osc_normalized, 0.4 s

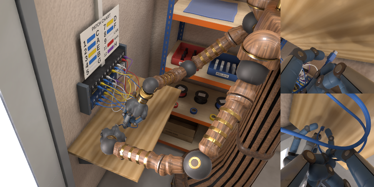R 602 344 182, 33 29 -90, -92 30 -24, 0, tips 0 12 159, 9 0 178, 0 -25 113, -9 0 178. L 669 356 96, 24 -74 -63, 4 65 -76, 0, tips 0 -33 116, 22 0 179, 0 8 148, -23 0 179. Base. Camera 266 1226 1254, 22 -72 -66, -94 -34 5

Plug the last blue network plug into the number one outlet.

[0.000, 0.000, 0.000, 0.000, 0.000, 0.000, 1.00, 0.000, 0.000, 0.006, 0.000, 0.000, 0.000, 0.000, 0.000, 0.000, 0.000, 0.000, 0.000, 0.000, 0.000, 0.000, 0.000, 0.000, 0.000, 1.00, 0.000, 0.000, 0.016, 0.000, 0.000, 0.000, 0.000, 0.000, 0.000, 0.000, 0.000, 0.000, 0.000, 0.000, 0.000]
